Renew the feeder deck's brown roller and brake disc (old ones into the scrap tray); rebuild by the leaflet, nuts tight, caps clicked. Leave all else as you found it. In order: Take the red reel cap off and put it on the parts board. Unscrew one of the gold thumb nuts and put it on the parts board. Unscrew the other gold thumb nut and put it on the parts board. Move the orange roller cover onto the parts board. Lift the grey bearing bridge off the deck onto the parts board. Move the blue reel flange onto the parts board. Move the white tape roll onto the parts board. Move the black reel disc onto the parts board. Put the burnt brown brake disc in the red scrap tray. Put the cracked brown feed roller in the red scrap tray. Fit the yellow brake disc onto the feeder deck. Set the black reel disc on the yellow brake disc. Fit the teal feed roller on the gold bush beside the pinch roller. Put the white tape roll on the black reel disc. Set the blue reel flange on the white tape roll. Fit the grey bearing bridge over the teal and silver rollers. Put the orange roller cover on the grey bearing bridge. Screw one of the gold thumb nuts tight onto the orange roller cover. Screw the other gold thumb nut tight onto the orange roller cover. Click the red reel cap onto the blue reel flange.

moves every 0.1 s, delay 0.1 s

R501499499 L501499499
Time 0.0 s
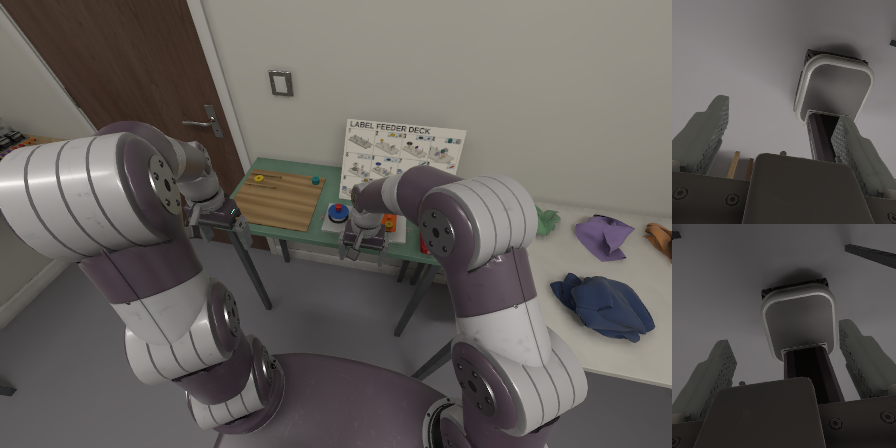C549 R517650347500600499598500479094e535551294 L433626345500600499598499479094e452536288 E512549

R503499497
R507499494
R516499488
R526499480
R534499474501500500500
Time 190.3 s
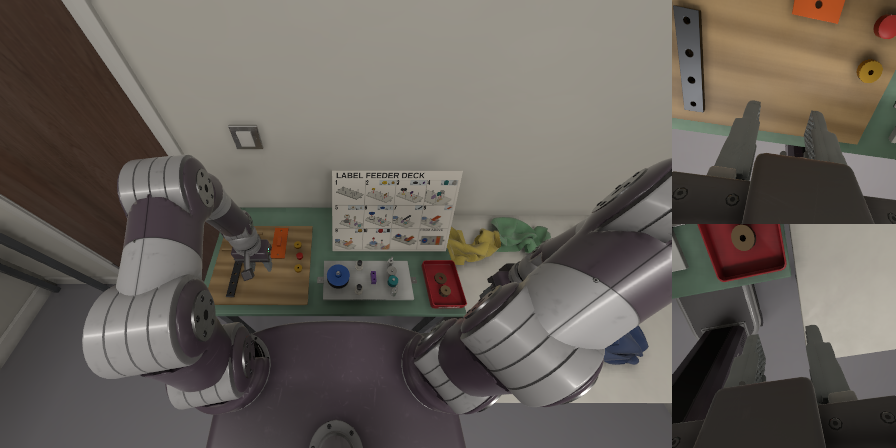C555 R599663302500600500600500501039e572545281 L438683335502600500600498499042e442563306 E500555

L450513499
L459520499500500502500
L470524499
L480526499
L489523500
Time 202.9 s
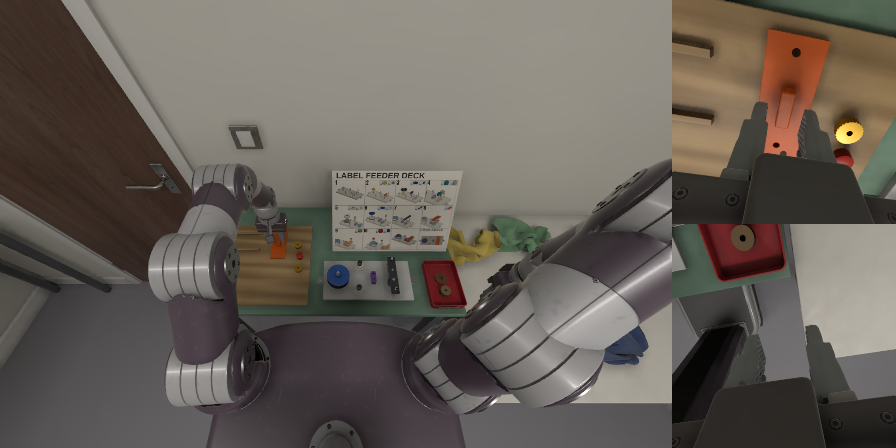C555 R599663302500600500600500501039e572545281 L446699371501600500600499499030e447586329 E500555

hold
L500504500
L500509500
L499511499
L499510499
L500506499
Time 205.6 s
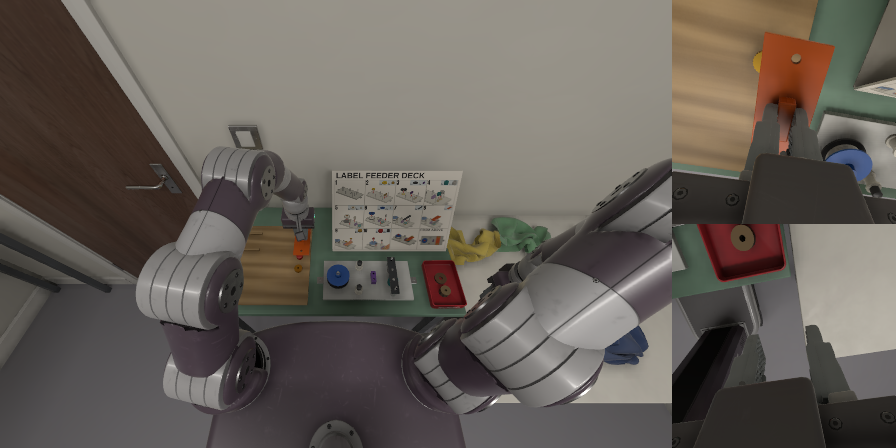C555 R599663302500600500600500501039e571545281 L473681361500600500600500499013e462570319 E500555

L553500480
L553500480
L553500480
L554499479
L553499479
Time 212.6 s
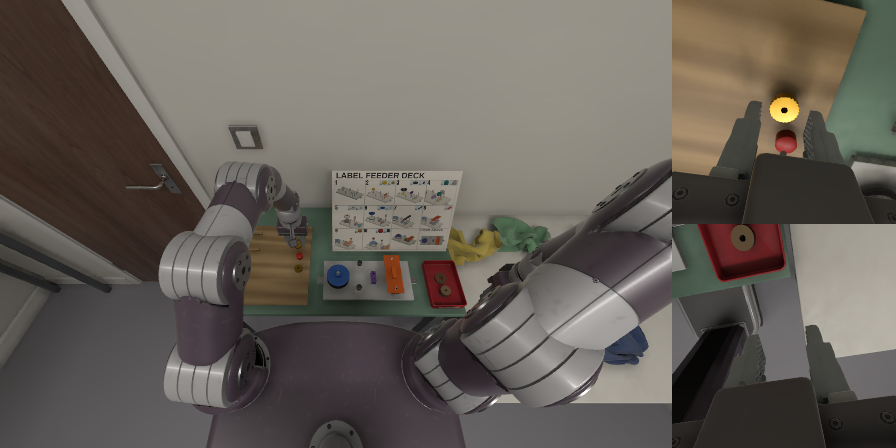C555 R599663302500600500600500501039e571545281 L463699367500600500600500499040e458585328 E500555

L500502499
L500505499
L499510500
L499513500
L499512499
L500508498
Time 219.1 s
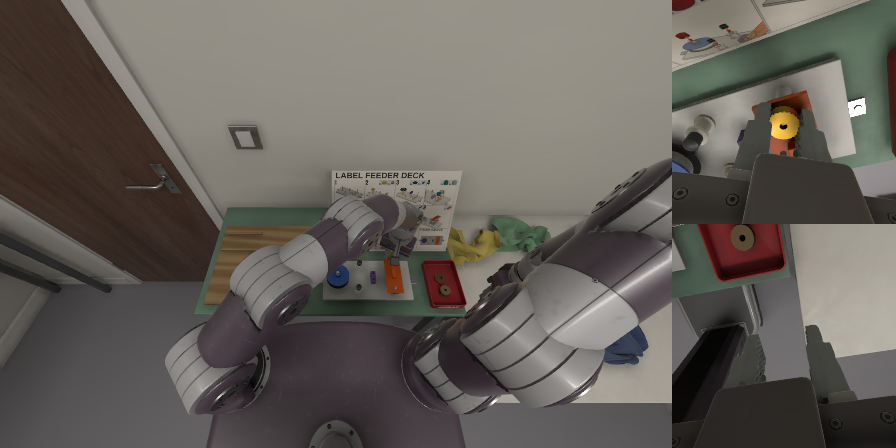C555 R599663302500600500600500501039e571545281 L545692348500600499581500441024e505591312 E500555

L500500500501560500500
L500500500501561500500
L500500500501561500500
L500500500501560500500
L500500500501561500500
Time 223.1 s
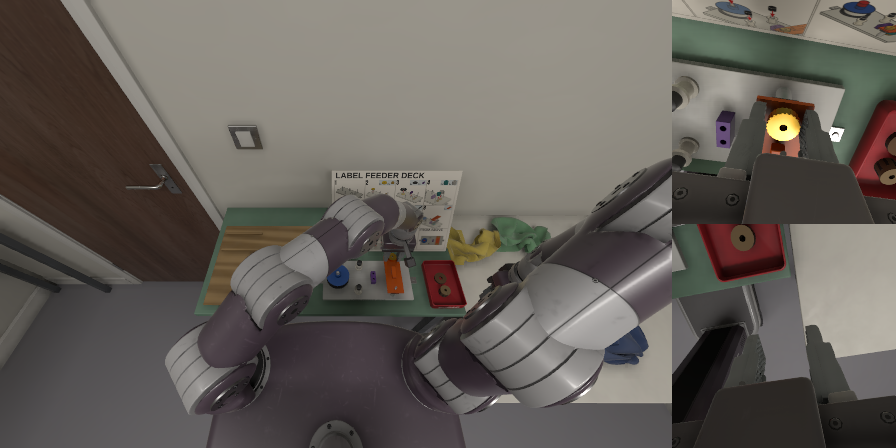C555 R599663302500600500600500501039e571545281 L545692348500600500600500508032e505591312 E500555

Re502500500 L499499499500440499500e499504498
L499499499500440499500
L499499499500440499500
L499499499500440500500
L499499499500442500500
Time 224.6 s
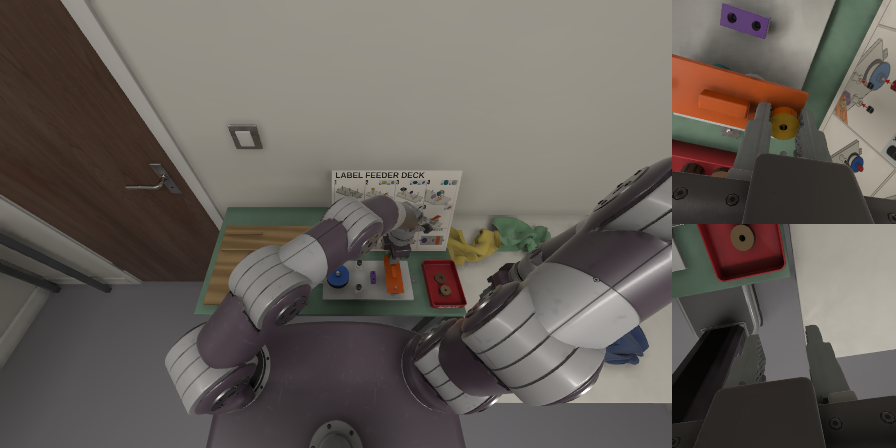C555 R599663302500600500600500501039e571545281 L545692348500600500499500600025e504592311 E500555

L499499500501560500500
L499499500501560500500
L499499500501560500500
L499499500501560500500
L499499500501560500500
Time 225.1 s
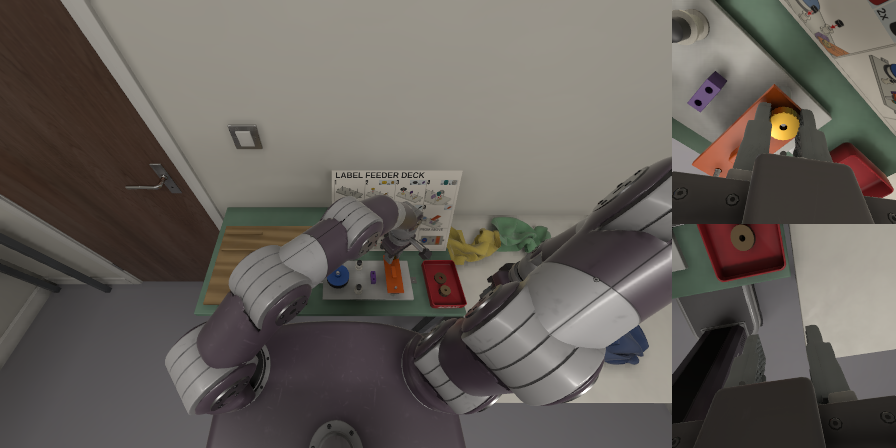C555 R599663302500600500600500501039e571545281 L545692348500600499589500546024e504592311 E500555

L499499500501560500500
L499499500501559500500
L499499500501560500500
L499499500501560500500
L499499500501560500500
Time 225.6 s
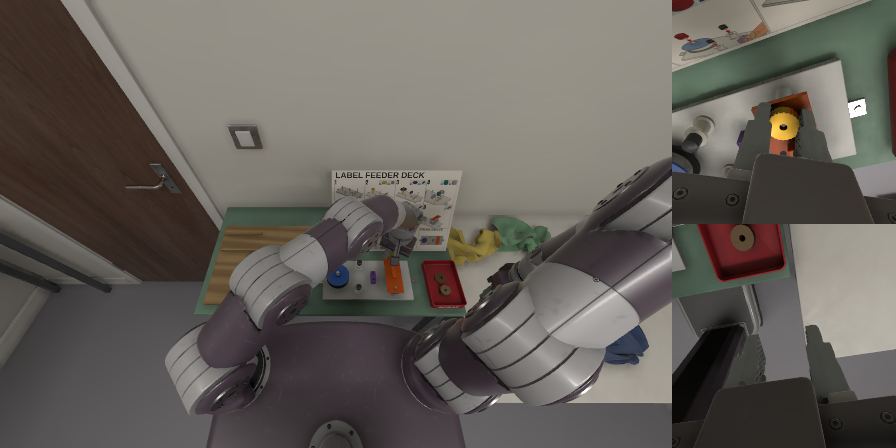C555 R599663302500600500600500501039e571545281 L545692348500600499581499441024e505592312 E500555

L500499500501560500500
L500499500501560500500
L500499500501560500500
L500499500501560500500
L499499500501560499500
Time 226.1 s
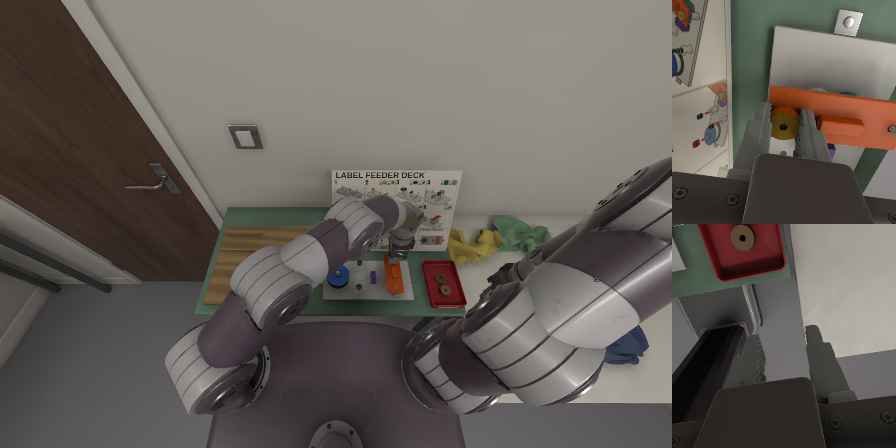C555 R599663302500600500600500501039e571545281 L545692348499600499483499401024e505592312 E500555

L499499500501560499500
L499499500501560500500
L499499500501560500500
L499499500501560500500
L499499500501558500500
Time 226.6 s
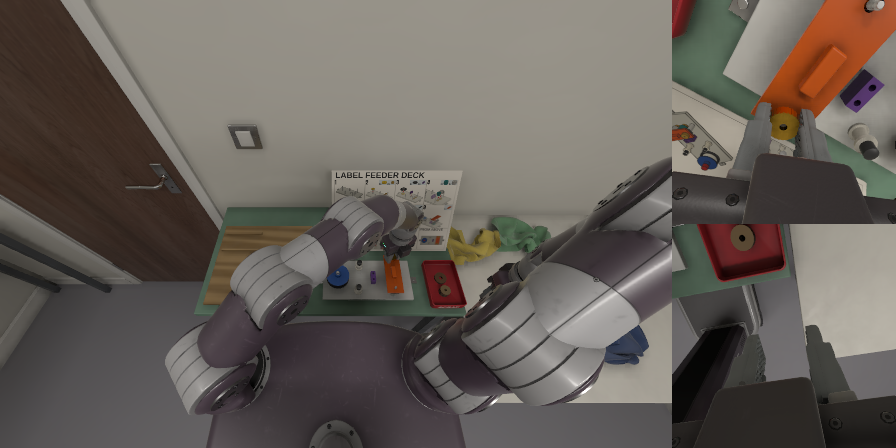C555 R599663302500600500600500501039e571545281 L545692348499600499404499472024e505592312 E500555

L499499500501552500500
L499499500501542500500
L499499500501524500500
L499499500501509499500
hold
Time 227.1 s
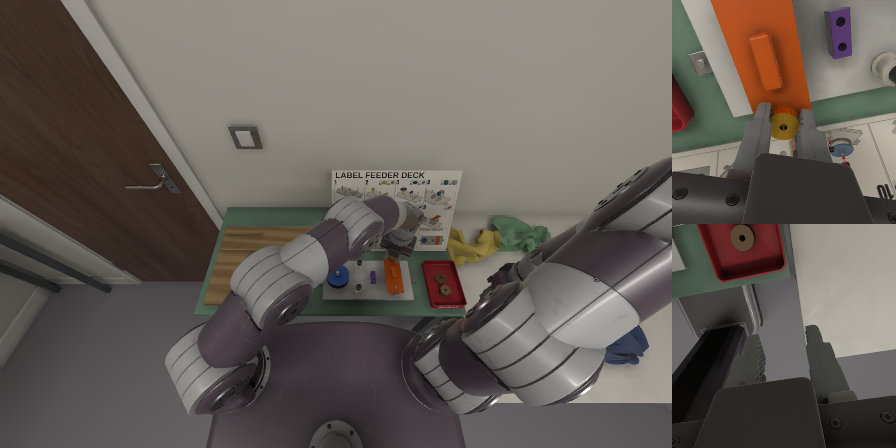C555 R599663302500600500600500501039e571545281 L545692348499600500409500543024e505592311 E500555

L499499500500500500500
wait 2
L499499500500499500510
L499499500500499500508
hold
L499499499500500500500
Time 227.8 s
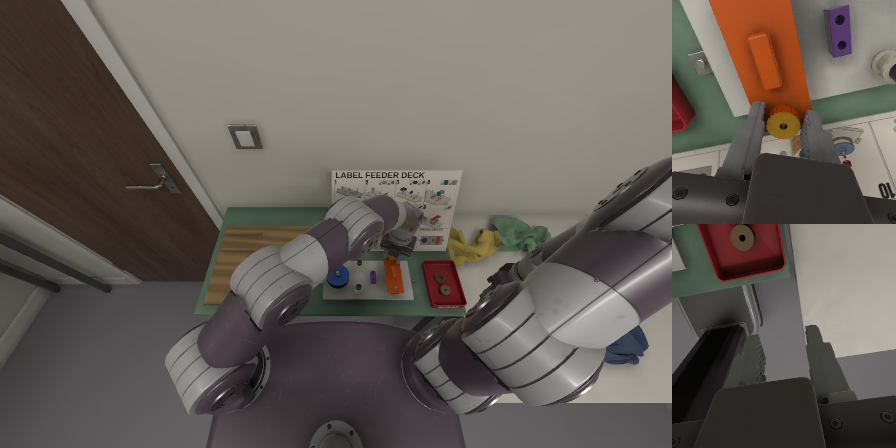C555 R599663302500600500600500501039e571545281 L545692348500600500410500543033e505592311 E500555

L499499498500497500500
L499499498500483500500
L499499499500467500500
L499499499500453500500
L499499499500445499500
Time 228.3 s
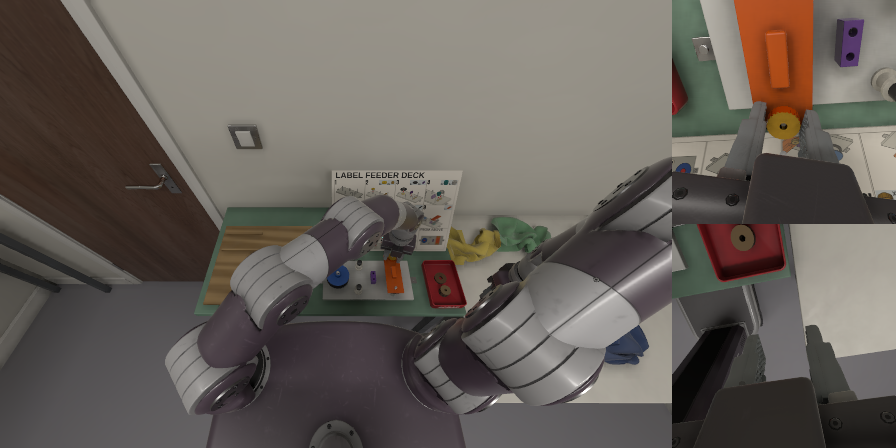C555 R599663302500600500600500501039e571545281 L545692348499600500402500519032e505592311 E500555

L499499499500441499500
L499499499500440500500
L499499499500440500500
L499499499500440500500
L499499499500440500500
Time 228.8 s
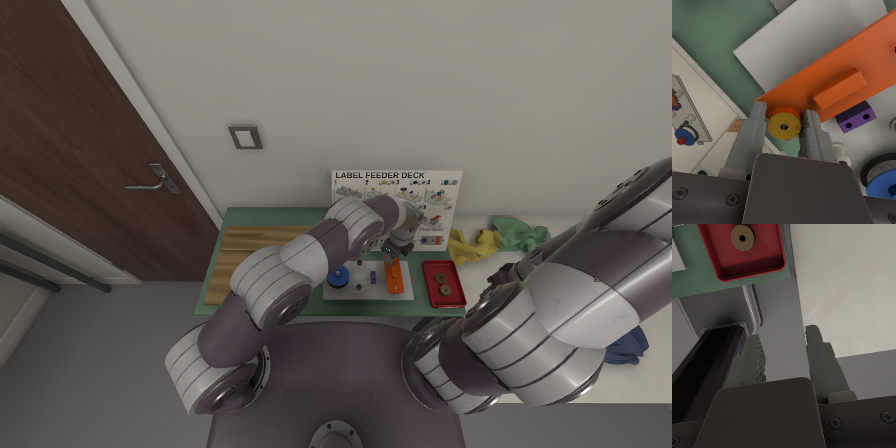C555 R599663302500600500600500501039e571545281 L545692348500600500436500423032e505591311 E500555

L499499499500440499500
L499499499500440499500
L499499499499440500500
L499499499499441500500
L499499499500440499500
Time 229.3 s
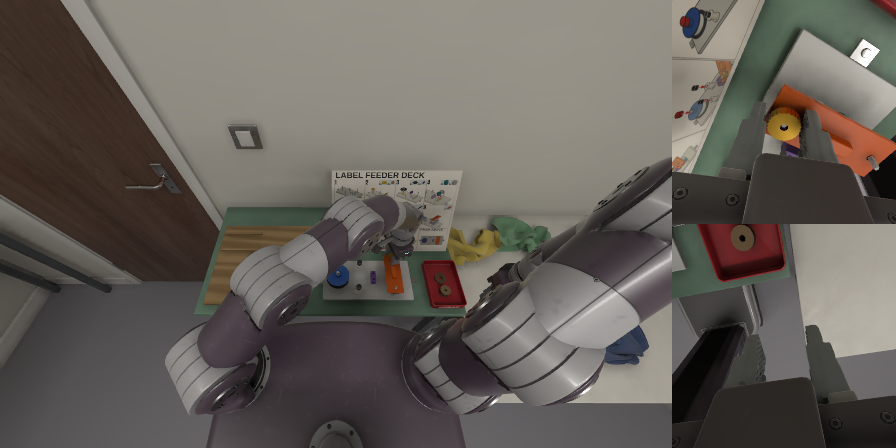C555 R599663302500600500600500501039e571545281 L545692348500600500541500409032e505592311 E500555

L499499499500440499500
L499499499500440500500
L499499499500441500500
L499499499500441499500
L499499499500440499500
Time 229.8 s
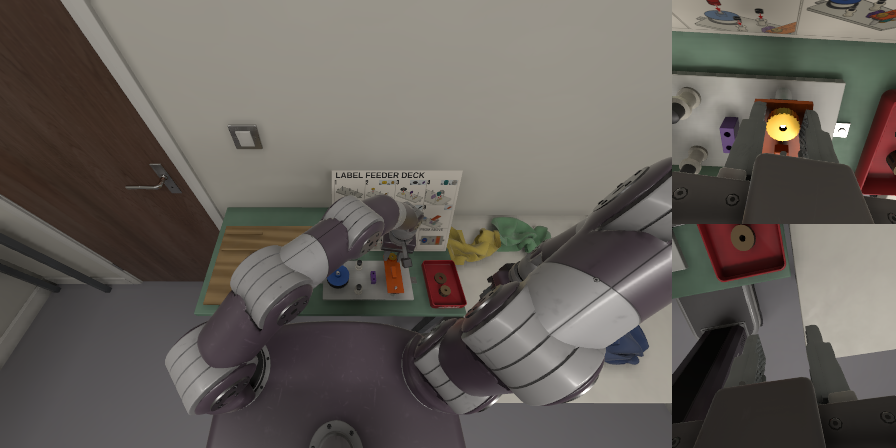C555 R599663302500600500600500501039e571545281 L545692348500600500600500496032e505591311 E500555

L499499499500440500500
L499499499500440500500
L499499499500440499500
L499499499500440499500
L499499499500441499500
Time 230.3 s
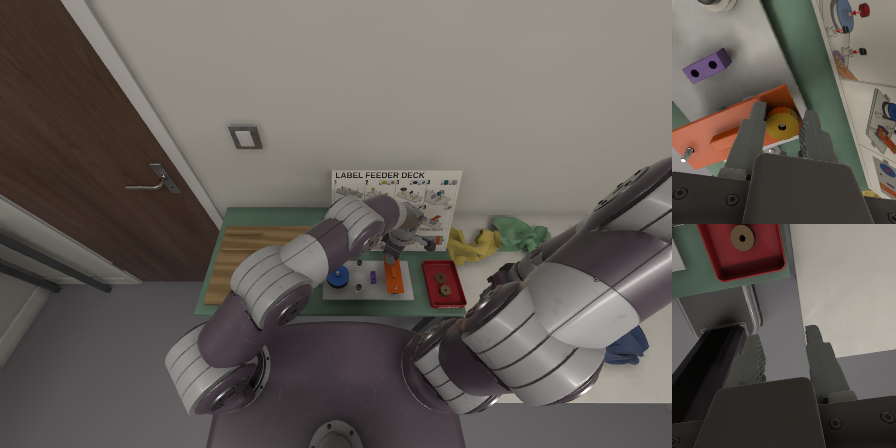C555 R599663302500600500600500501039e571545281 L545692348500600500548500588032e505591311 E500555

L499499499500448500500
L499499499500458500468
L499499499500476500500
L499499500500492500500
hold
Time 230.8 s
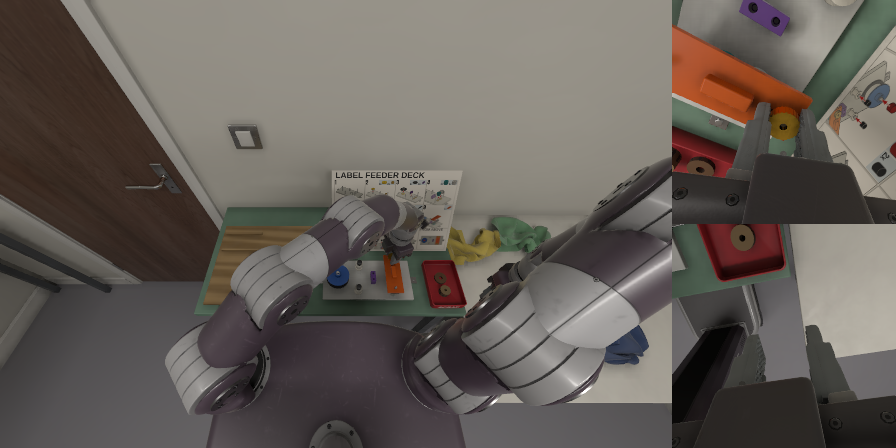C555 R599663302500600500600500501039e571545281 L545692348500600500467500594025e505591312 E500555

L499499500500503500500
L499499500500517500500
L499499500500533500500
L499499500500548500500
L499499500501557500500
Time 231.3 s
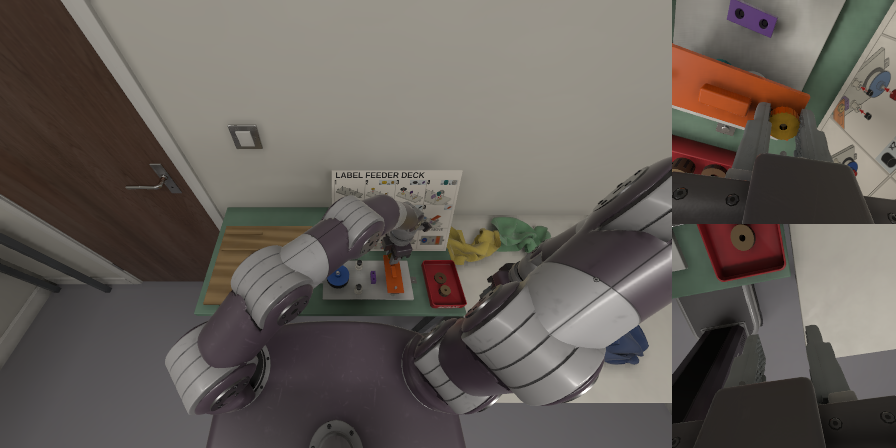C555 R599663302500600500600500501039e571545281 L545692348500600500489500599025e505591312 E500555

L499499500501560500500
L499499500500560500500
L499499500500561500500
L499499500500561500500
L499499500501560500500
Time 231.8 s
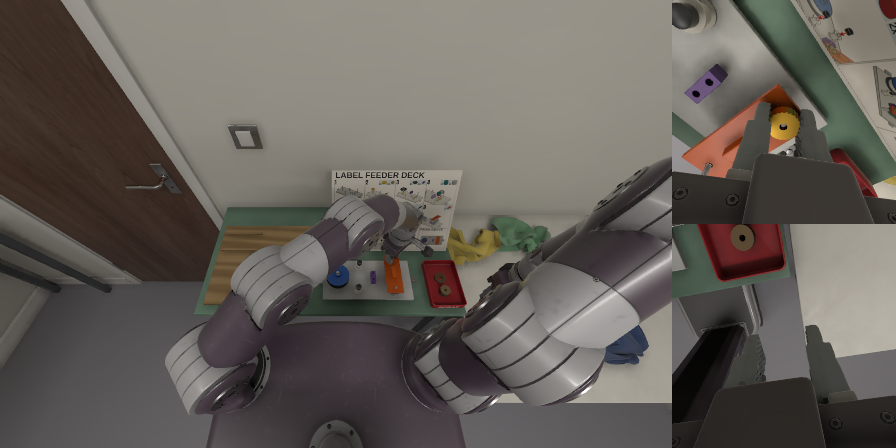C555 R599663302500600500600500501039e571545281 L545692348500600500583500556025e505591312 E500555

L499499500501561500500
L499499500500561500500
L499499500500560500500
L499499500501560500500
L499499500501560500500
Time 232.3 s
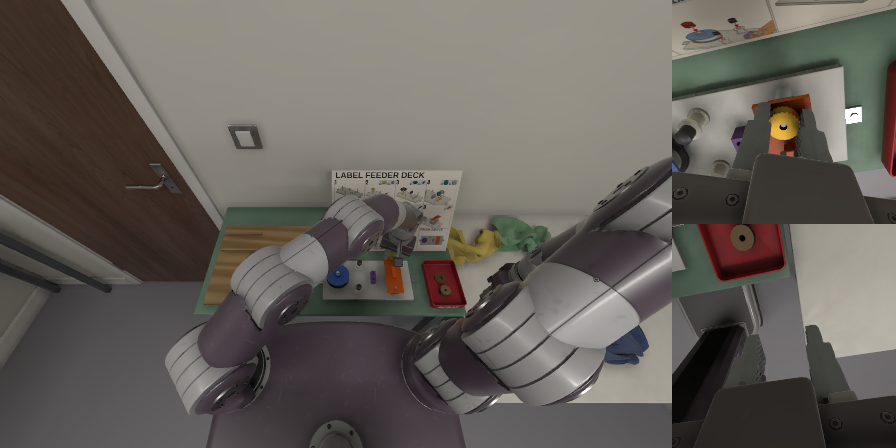C555 R599663302500600500600500501039e571545281 L545692348500600499592500460025e505591312 E500555

L499499500501560500500
L499499500501560500500
L499499500501560501500
L499499500501560500500
L500499500501560500500
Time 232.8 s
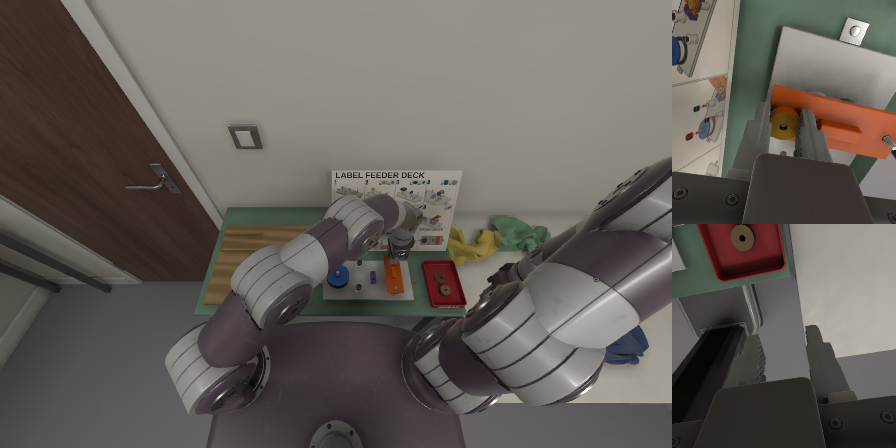C555 R599663302500600500600500501039e571545281 L545692348500600499494499400025e505591312 E500555

L500499500501560500500
L499499500501560500500
L499499500501560500500
L499499500501560500500
Re502500500 L499499500501559500500e499503498
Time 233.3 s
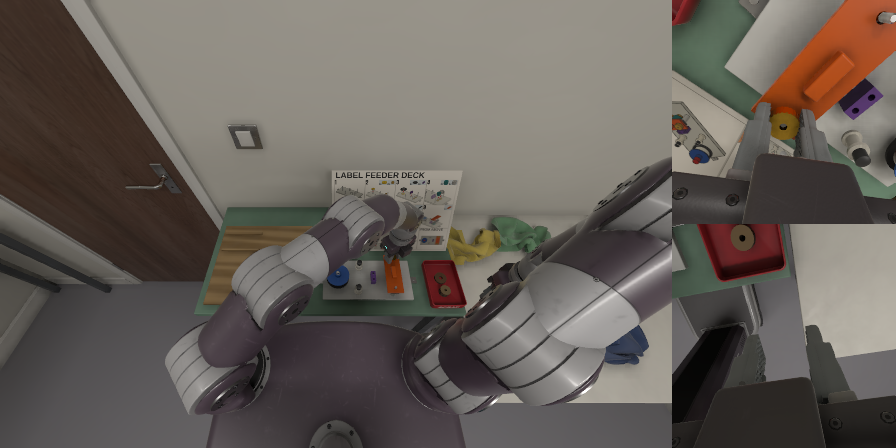C555 R599663302500600500600500501039e571545281 L545692348499600500408499461025e505591312 E500555

L499499500500552500500
L499499500500542500500
L499499500500524500500
hold
L499499500501501500500
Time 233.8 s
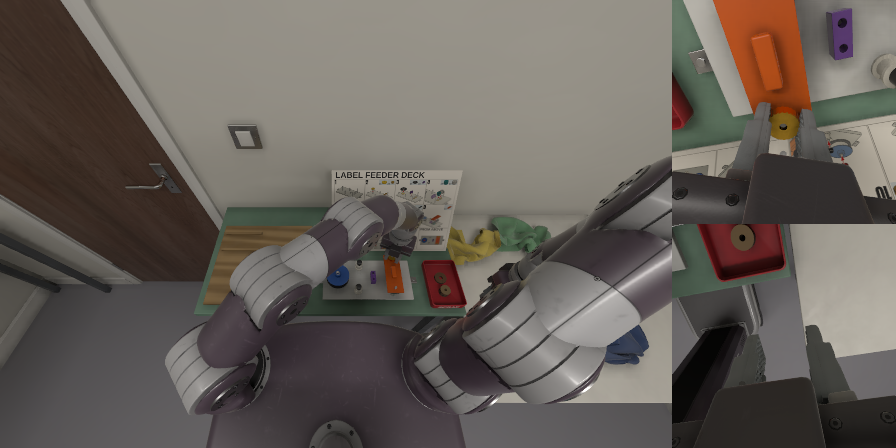C555 R598663302500600500600500501039e571544281 L545692348499600499409500542025e505592311 E500555

hold
hold
L499499500500500500510
L499499500500500500507
L499500499500497500500
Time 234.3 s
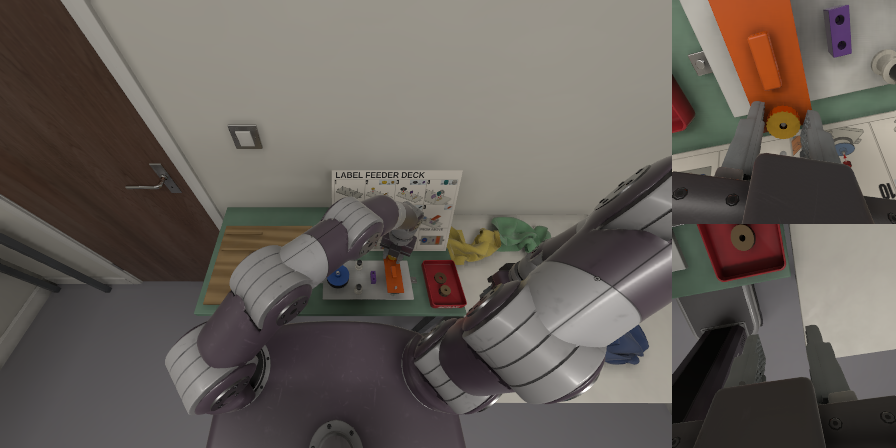C555 R599663302500600500600500501039e571544281 L545692348500600500410500543033e505592311 E500555

L499499498501483500500
L499499498501467500500
L499499499500453499500
L499499499500444499500
L499499499500441500500
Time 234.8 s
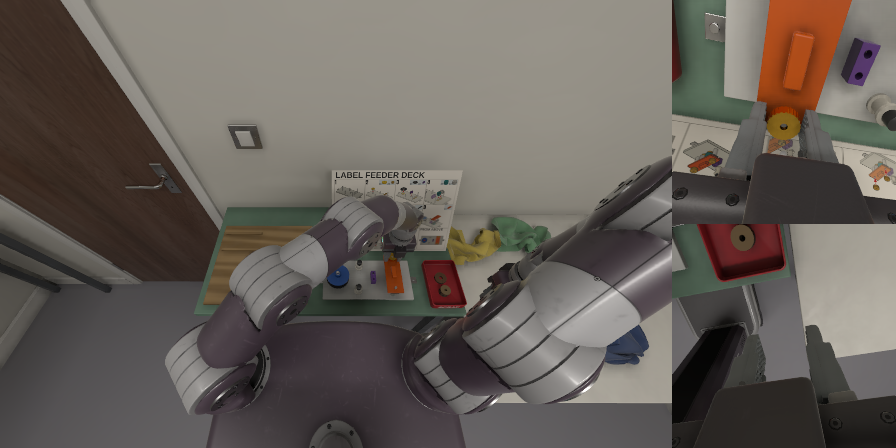C555 R599663302500600500600500501039e571544281 L545692348500600500401500490032e505592311 E500555

L499499499499440500500
L499499499499440500500
L499499499500440500500
L499499499500440500500
L499499499500440499500
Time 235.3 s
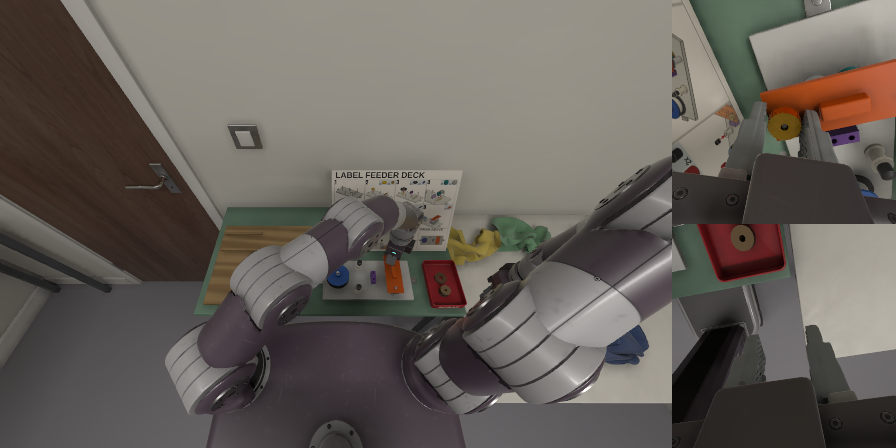C555 R599663302500600500600500501039e571544281 L545692348500600500465500406032e505592311 E500555

L499499499500440499500
L499499499500441500500
L499499499500440500500
L499499499500440500500
L499499499500440499500
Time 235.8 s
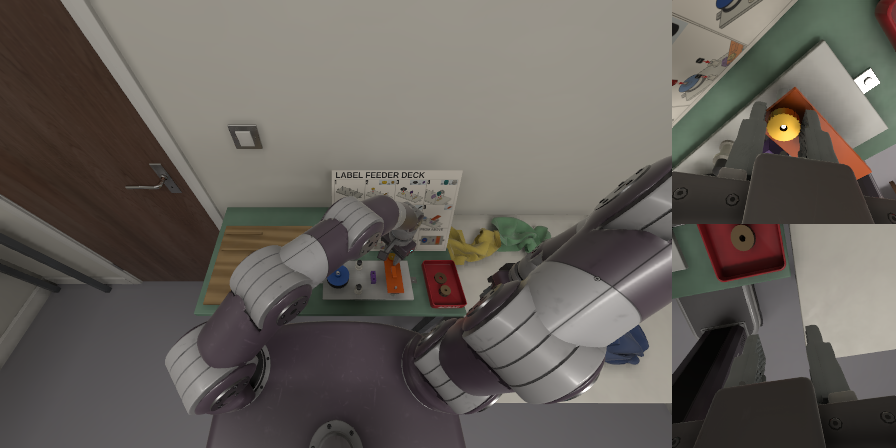C555 R599663302500600500600500501039e571544281 L545692348500600500569500428032e505592311 E500555

L499499499500440499500
L499499499500441499500
L499499499500441499500
L499499499499441499500
L499499499499440500500
